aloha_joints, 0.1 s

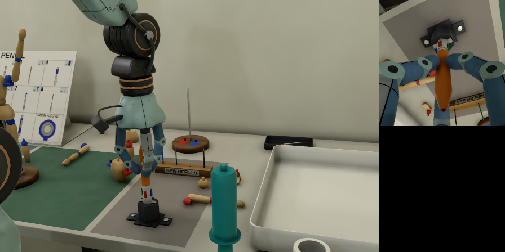R joints 8 -7 138 2 38 -62, 266 -41 878, 0 -1 -100, 60 80 -1, 10, tips 0 -12 146, 12 7 146, -12 7 146. Torso joints 160. Base. Camera -256 -511 1202, 78 54 -33, 56 -83 -4
[0.142, -0.126, 2.408, 0.033, 0.664, -1.088, 0.07, 0.000, -0.012, 0.146, 0.012, 0.007, 0.146, -0.012, 0.007, 0.146, 0.160, 0.000, 0.000, 0.000]

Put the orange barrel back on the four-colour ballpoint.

[0.141, -0.115, 2.414, 0.033, 0.645, -1.088, 0.00, 0.000, 0.004, 0.137, -0.008, -0.005, 0.133, 0.009, -0.005, 0.132, 0.160, 0.000, 0.000, 0.000]
